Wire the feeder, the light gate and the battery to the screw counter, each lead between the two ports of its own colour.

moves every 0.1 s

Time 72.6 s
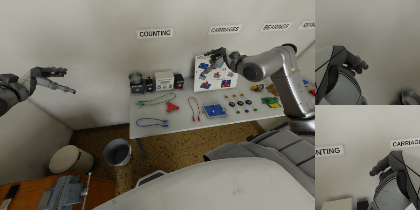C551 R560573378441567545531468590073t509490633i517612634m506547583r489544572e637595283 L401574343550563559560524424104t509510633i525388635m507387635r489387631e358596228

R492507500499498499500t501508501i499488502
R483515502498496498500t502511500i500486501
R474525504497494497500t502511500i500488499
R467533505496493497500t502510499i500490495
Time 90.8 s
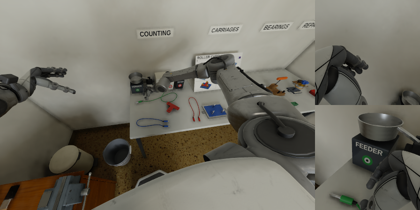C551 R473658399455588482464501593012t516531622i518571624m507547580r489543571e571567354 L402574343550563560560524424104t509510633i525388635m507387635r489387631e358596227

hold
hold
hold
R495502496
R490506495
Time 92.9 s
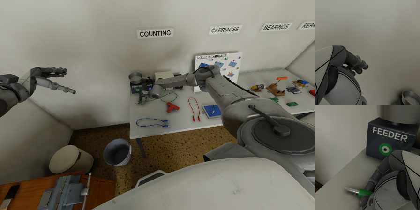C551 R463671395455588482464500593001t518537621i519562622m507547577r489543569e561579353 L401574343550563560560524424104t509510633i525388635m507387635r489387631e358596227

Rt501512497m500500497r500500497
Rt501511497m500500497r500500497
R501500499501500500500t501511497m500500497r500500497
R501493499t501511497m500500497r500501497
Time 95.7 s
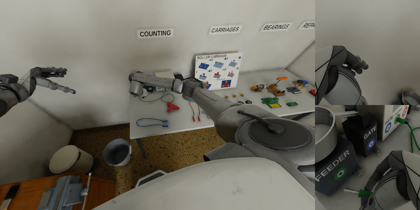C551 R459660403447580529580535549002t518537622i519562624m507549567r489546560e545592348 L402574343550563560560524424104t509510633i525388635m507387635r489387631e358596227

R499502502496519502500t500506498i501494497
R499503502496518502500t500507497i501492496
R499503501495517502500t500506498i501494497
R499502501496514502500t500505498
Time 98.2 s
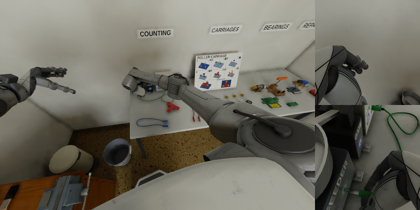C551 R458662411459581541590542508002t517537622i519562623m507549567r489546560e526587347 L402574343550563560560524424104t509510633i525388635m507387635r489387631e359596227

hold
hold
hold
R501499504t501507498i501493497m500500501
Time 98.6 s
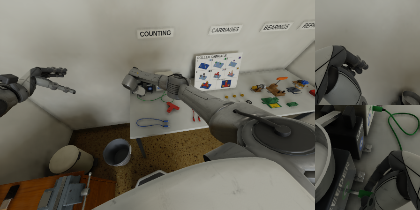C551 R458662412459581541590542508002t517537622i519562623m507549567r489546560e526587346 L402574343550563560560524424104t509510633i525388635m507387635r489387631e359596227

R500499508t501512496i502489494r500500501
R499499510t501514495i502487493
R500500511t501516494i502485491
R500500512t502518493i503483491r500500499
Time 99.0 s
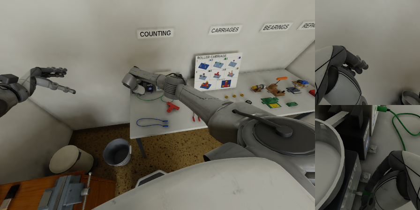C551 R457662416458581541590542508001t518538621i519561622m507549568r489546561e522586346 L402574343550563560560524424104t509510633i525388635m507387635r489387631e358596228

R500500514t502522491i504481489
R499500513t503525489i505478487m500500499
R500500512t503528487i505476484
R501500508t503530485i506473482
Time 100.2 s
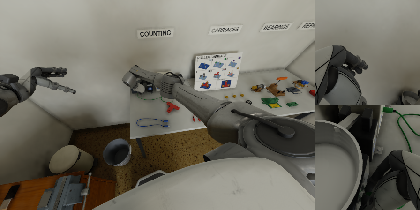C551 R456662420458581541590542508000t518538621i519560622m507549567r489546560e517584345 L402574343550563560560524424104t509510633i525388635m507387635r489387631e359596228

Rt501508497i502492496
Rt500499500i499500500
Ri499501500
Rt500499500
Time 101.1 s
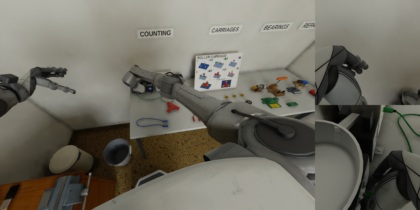C551 R456662420459581541590542508009t517533621i518568623m507548571r489545563e517584345 L402574343550563560560524424104t509510633i525388635m507387635r489387631e359596227

Rm500499508r500499506
Rt499496501r500499505
Rm500500503r500498504
hold
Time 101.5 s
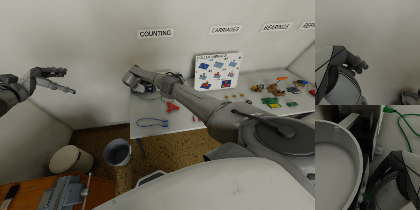C551 R456662420459581541590542508014t516528622i518570623m507546578r489544569e517584345 L402574343550563560560524424104t509510633i525388635m507387635r489387631e359596227

Rt500500501m500500501
Rt500501500
R502498494501499500500
R503499489501498500500t500502500
R504499486502497501500t501503499
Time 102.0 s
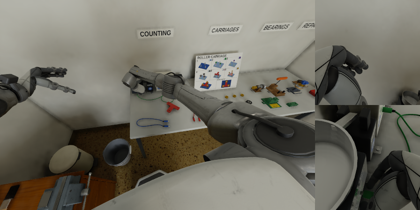C551 R456662418458581541590542510014t516528623i518570623m507547580r489543571e520585345 L402574343550563560560524424104t509510633i525388635m507387635r489387631e359596227

R505499485502497501500
R504499487501497501500
R503499489501498500500t500501500
R501499493
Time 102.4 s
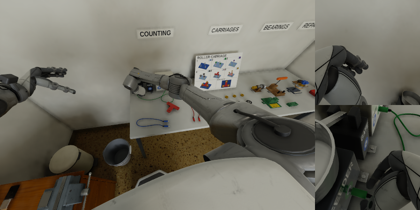C551 R457662413456579542589542514011t516531622i518570623m507547580r489543571e528587347 L402574343550563560560524424104t509510633i525388635m507387635r489387631e358596227

R501499497500499500500
R501499499
Rt500501500i500499500
Rt501504500i501495500
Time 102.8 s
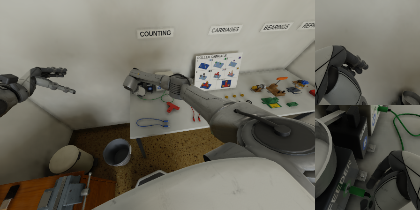C551 R457662412456579541589542515011t517531622i518570623m507547580r489543571e528587347 L402574343550563560560524424104t509510633i525388635m507387635r489387631e359596227

hold
Rt501504500i501495500
Rt501504500i500495500
Rt501504500
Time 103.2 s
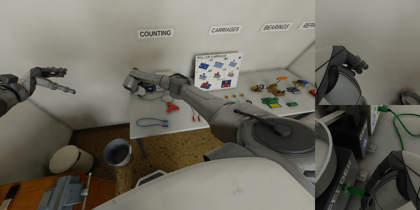C551 R457662412456579541589542515002t517537622i519563624m507547580r489543571e528587347 L402574343550563560560524424104t509510633i525388635m507387635r489387631e359596227

Rt501504500i500495500
Rt501504500i500499500
Rt501504501i500501500
Rt500504499i501495498
Rt500504498i501492497m500501499r500501498
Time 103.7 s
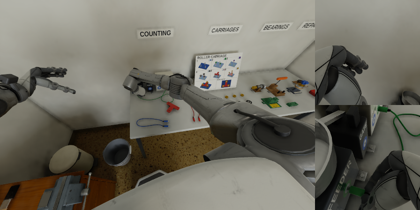C551 R457662412455579541589542515000t518541623i519562624m507547580r489543571e528587347 L402574343550563560560524424104t509510633i525388635m507387635r489387631e359596227

Rt500505498i501491497m500500497
Rt500506497r500500497
Rt501508497i502492497m500500497r500500497
Rt501509496i502492496
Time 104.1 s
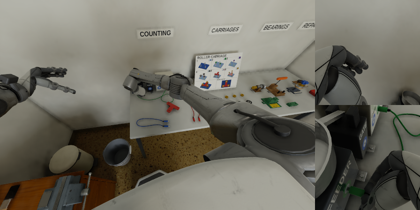C551 R457662412456579541589542515000t518540622i519560624m507547576r489544567e528587347 L402574343550563560560524424104t509510633i525388635m507387635r489387631e358596227

R501499500t501510496i502491496m500501498r500501498
R501499503t501510496i501490495m500500497r500501498
R500499506t501511496i501489495r500501498
R500499509t501512495i502489494
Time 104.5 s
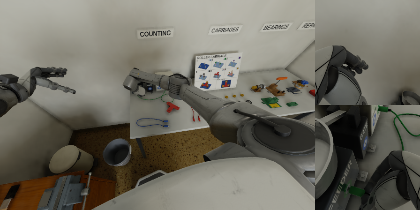C551 R457662413456580541589542515000t518540622i519560624m507547573r489545565e527587348 L402574343550563560560524424104t509510633i525388635m507387635r489387631e358596228

R500499510t501513494i502488494
R500499510t501514494
R500499510t502515494i503487494
Rt502515494i503486493
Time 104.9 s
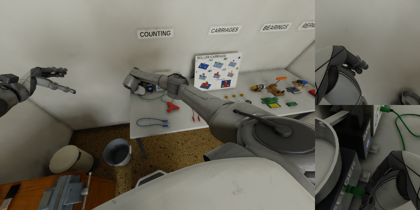C551 R457662415456580541589542515000t518540622i519560623m507547573r489545565e525587348 L402574343550563560560524424104t509510633i525388635m507387635r489387631e358596228

Rt502516494i503485492
Rt502517493i502484491
Rt502518493i501483491
R500499507t502519492i503483491
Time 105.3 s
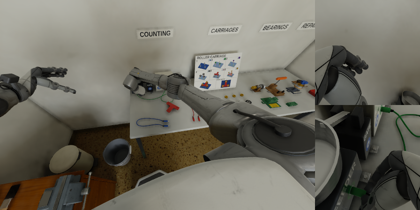C551 R457662415455580541589542515000t518539622i519560623m507547573r489545565e525587348 L401574344550563560560524424104t509510633i525388635m507387635r489387631e358596229

R500499503t502519492i504482491
R501499499t502520491i504482490m500501499r500500499
R501499498t502521491i504481490
R501499498t502521490i504481489
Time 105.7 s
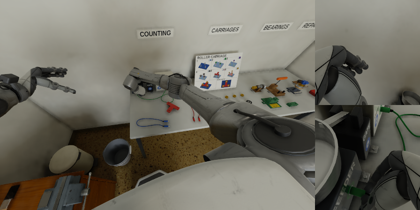C551 R457662414455579542589542515000t518539623i519560623m507548572r489545564e527587347 L402575343550563559560524424104t509510633i525388635m507387635r489387631e359596227

R501499498t502522490i504480488
Rt503523489
Rt503523489i505479487m500500499r500501499
Rt502522490i504480488m500500497r500501498
Rt502516493i503485492r500501497
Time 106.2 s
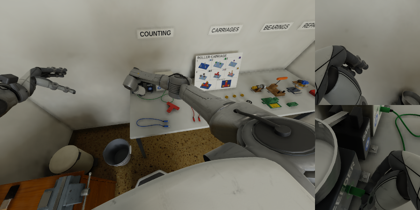C551 R457662414455579542589542515000t518540623i519560623m507548571r489546563e527587347 L402574343550563560560524424104t509510633i525388635m507387635r489387631e358596227

Rt502516493m500501497
R501499498t502516493r500501498
Rt502516493
R501499498t502518492i503483491
Rt502521490i504480488
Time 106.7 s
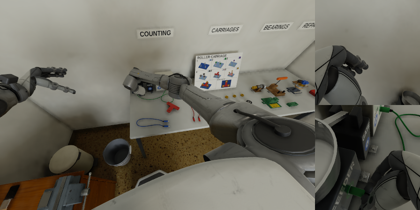C551 R457662413456579541589542515000t518540623i519560624m507549568r489547560e527587347 L402574343550563560560524424104t509510633i525388635m507387635r489387631e358596227

Rt503524488i505477486
Rt504528485i505474482
R501499501t504529485i506474482
R501498504t503523488i505478486m500500499r500500499
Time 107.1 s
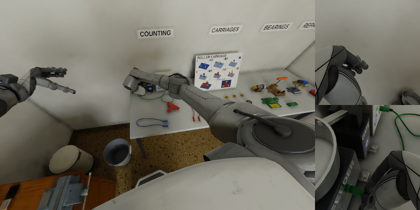C551 R457662413456580541589542515000t518541623i519559624m507549568r489547560e527587347 L402574343550563560560524424104t509510633i525388635m507387635r489387631e359596227

R501498507t502518492i504483490
R500498509t502521490i504480488
R500497510t503524488i505477485
Rt503527486i506474483r500500501
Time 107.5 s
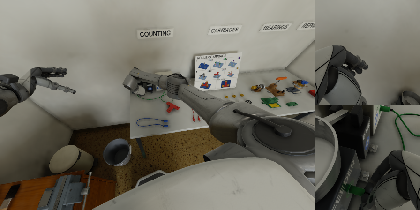C551 R456663415456580541589542515000t518541623i519559624m507549567r489547559e525587348 L402574343550563560560524424104t509510633i525388635m507387635r489387631e358596228

Rt504530483i507472480m500500501
Rt504532481i507470477
Rt504532481
R501497506t504532481
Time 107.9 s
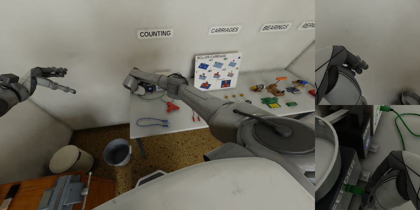C551 R456663415456580541589542515000t518542622i519559624m507549568r489547560e525587348 L402574344550563560560524424104t509510633i525388635m507387635r489387631e358596229

R503497500t504532481
R503497497t504532481
R503497497t504532481
Rt504532481
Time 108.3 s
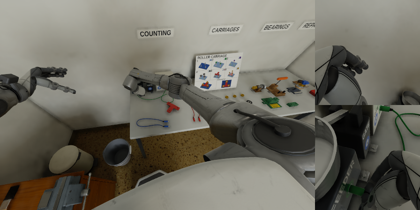C551 R457663413455579541589542515000t518542623i519559624m507549568r489547560e527587347 L402575343550563559560524424104t509510633i525388635m507387635r489387631e359596227

Rt503528485i506473482m500500499
Rt503526486i506475483
Rt504529483i507472480
Rt504533480i507470476
Rt504533480m500500501
R502498500t504533480
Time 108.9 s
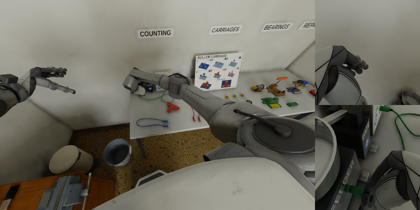C551 R457662413455580541589542515000t518542623i519559624m507549567r489547560e527587347 L402574343550563559560524424104t509510633i525388635m507387635r489387631e359596227

Rt504529483i507473480m500500502r500499501
Rt501514492i503486491m499499505r500498505
Rt499496498i500504498m499499509r500499506
Rt499490499i499511500m499499510r500497508
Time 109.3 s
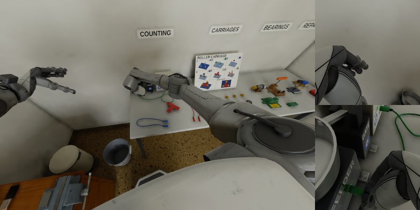C551 R457663413455580541589542515000t518541622i519559623m507547572r489545564e527587347 L402574343550563560560524424104t509510633i525388635m507387635r489387631e359596227

Rt498489500i498513501r500498507
R501498499i498511501m500499504
Rt499497500i499503500m500500502
Ri500499500
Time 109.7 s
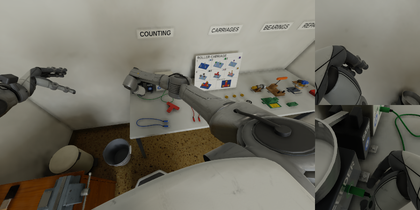C551 R457662413455579541589542515013t516531622i518572624m507547579r489543571e527587347 L402574343550563560560524424104t509510633i525388635m507387635r489387631e358596227

Rt500501500
hold
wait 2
R502491496
R504483493
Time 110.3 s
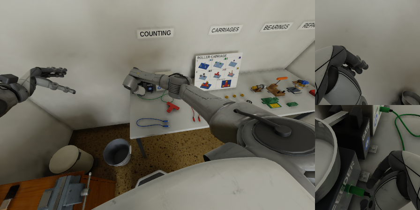C551 R457662413456579541589542515011t517531622i518571624m507547580r489543571e528586347 L402574343550563560560524424104t509510633i525388635m507387635r489387631e359596227

R507479490500502500500
R511480488499505500500
R516485487499511499500e507500502
R520492488498516498500
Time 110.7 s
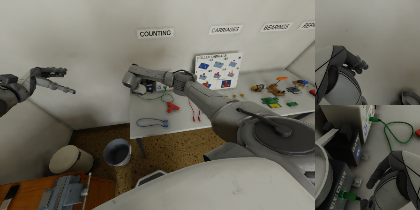C551 R461653409459580544590542508011t517531622i518571624m507547580r489543571e533584350 L402574343550563560560524424104t509510633i525388635m507387635r489387631e358596227

R523496489498519498500
R523497489498520498500
R524497489498520498500
R524497489497520498500e498495502
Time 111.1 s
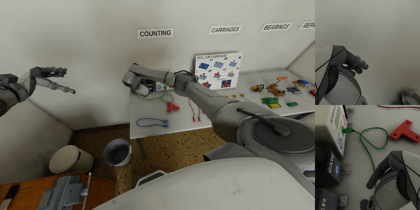C551 R471652404475582551590539482011t517531622i518571624m507547580r489543571e535585350 L402574343550563560560524424104t509510633i525388635m507387635r489387631e359596227

R524497489497520498500e498495502
R523497490498520498500e499497501
R524498490498520498500e499495502
R524497490497520497500e499494502
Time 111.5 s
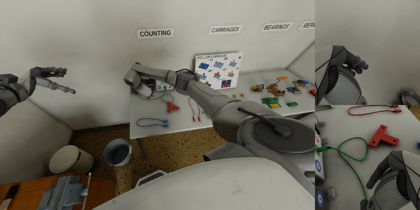C551 R481652400492584554582536456011t517531622i518571624m507547580r489543571e537583351 L402574343550563560560524424104t509510633i525388635m507387635r489387631e358596227

R524496490497520498500e501496502
R523497490497520498500e502495502
R524498490498520498500e502491504
R524498490498520498500e504489504
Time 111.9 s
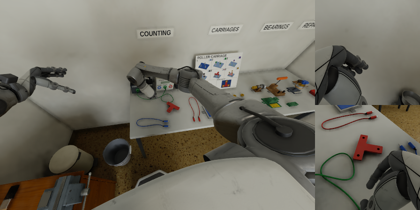C551 R490651397508586551569532435011t517531622i518571624m507547580r489543571e539580352 L402574343550563560560524424104t509510633i525388635m507387635r489387631e358596227

R524498491497519498500e504489504
R525498491497519498500e505490504
R524498491497520498500e506491503
R524498491498520498500e508495502
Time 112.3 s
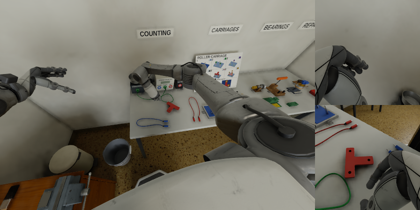C551 R501650392526587542546527415011t517531622i518571624m507547580r489543571e543576354 L402574343550563560560524424104t509510633i525388635m507387635r489387631e358596227

R524499491498520498500e509499501
R525500491497520498500e510498501
R525500491497519498500
R525500491498519498500
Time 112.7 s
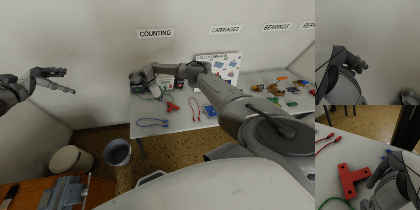C551 R512650388539587530521523405011t517531622i518571624m507547580r489543571e549575355 L402574343550563560560524424104t509510633i525388635m507387635r489387631e358596227

R525500491498519499500
R525500491498520501500
R526501491498520502500
R526501491498520502500
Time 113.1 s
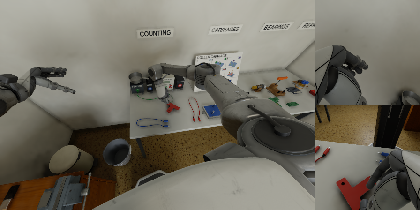C551 R522650384546588515493521402011t517531622i518571624m507547580r489543571e560577354 L402574343550563560560524424104t509510633i525388635m507387635r489387631e358596227

R526501491497519502500
R526502490498519503500
R526502491498520503500
R527502491498520502500
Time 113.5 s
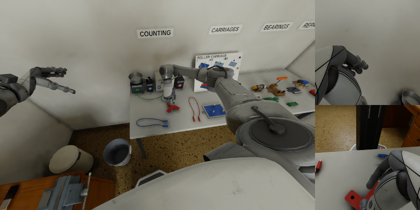C551 R533651380545590499465517408011t517531622i518571624m507547580r489543571e574579351 L402574343550563560560524424104t509510633i525388635m507387635r489387631e358596227

R526502491498519502500
R526503491498519503500
R526503491498519503500
R527503490498520502500
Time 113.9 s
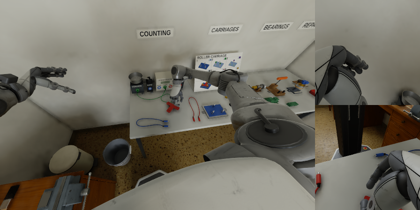C551 R542653377540591486443513419011t517531622i518571624m507547580r489543571e588581346 L402574343550563560560524424104t509510633i525388635m507387635r489387631e358596227

R526503490498520502500
R526504490498519502500
R526504490498519502500
R527504490498520503500
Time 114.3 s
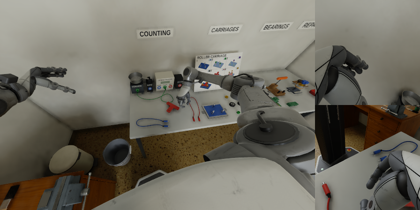C551 R554655372531591472420509441011t517531622i518571624m507547580r489543571e601582338 L401574343550563559560524424104t509510633i525388635m507387635r489387631e358596227

R527503490498520503500
R526503490498519502500
R526503490498519502500
R526504490498519502500
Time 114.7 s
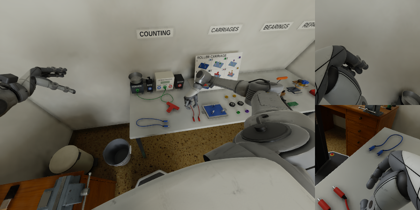C551 R563656369520591463407505463011t517531622i518571624m507547580r489543571e613582329 L401574343550563559560524424104t509510633i525388635m507387635r489387631e358596227

R525503490498519502500
R523503490499517502500
R520503491499515502500
R516502493499512502500
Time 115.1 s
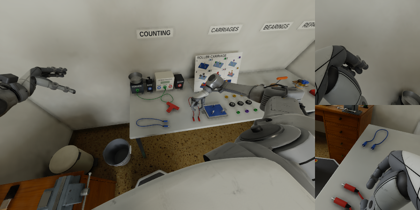C551 R572658365507590458401502488011t517531622i518571624m507547580r489543571e623581320 L401574343550563559560524424104t509510633i525388635m507387635r489387631e358596227

R511501495499508501500
R507500497500505500500
R503500497
hold
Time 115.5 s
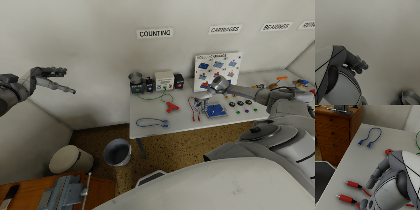C551 R577658364500590456400500499011t517531622i518571624m507547580r489543571e626580316 L401574343550563559560524424104t509510633i525388635m507387635r489387631e358596227

R500499499500500500500
hold
R499500498
R499503493
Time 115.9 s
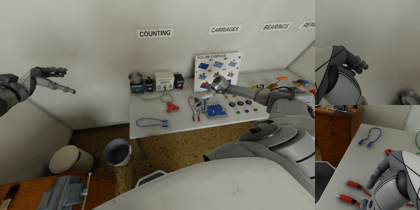C551 R577659364500590456400500499011t517531622i518571624m507547580r489543571e626580316 L401574343550563559560524424104t509510633i525388635m507387635r489387631e358596227

R499506488500499500500
R499510483
R499513480500498500500
R499514482
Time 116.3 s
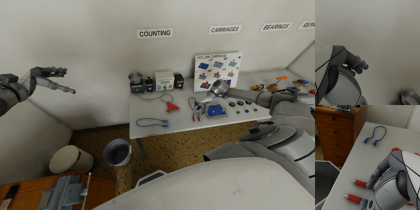C551 R576662359501590456400500498011t517531622i518571624m507547580r489543571e628581313 L401574343550563559560524424104t509510633i525388635m507387635r489387631e358596227

R499513487500499501500
R499512491
R499512494t500502500i500498500
R500510496t501505500i501495500
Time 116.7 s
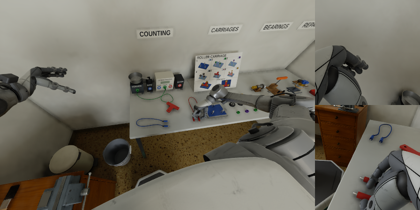C551 R576669354501590456400499497011t517532622i518571624m507547580r489543571e628584312 L401574343550563559560524424104t509510633i525388635m507387635r489387631e358596228

R500508497i501495500
R500506497t501505500i500495500
Rt501505500i500496500
R499503498i500496501
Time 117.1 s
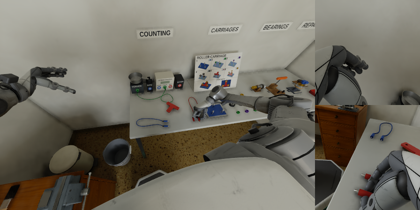C551 R576671354500590456400499497002t518537622i519564623m507547580r489543571e627585312 L401574343550563560560524424104t509510633i525388635m507387635r489387631e358596228

Rt500503501i500496501
Rt500501500i500499500
Rt501507498i501494497m500500497r500501498
Rt501512495i502490494r500500497
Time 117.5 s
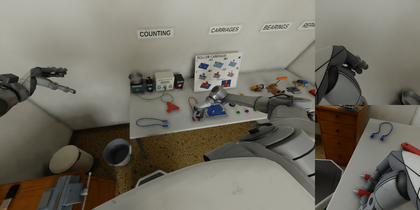C551 R576670354501590456400499497000t518538622i519563623m507547580r489543571e627585312 L401574343550563560560524424104t509510633i525388635m507387635r489387631e358596228

Rt501512495i502489494m500500496r500500497
Rt501512496i502489495m500500497r500500497
Rt501511497m500500497r500500497
R500500498t501511497m500500497r500500497
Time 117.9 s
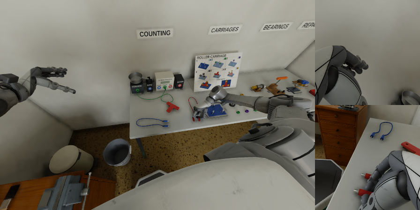C551 R576671354501590456400499497000t518540621i520561622m507547575r489544567e627585312 L401574343550563560560524424104t509510633i525388635m507387635r489387631e358596228

R500494499t501511497m500500497r500501497
R500487499500499500500t501511496m500500497r500501497
R498481502500498500500t501510497i501491496m500500497r500501497
R497481505500495500500t500506499i500495498m500500497r500501497
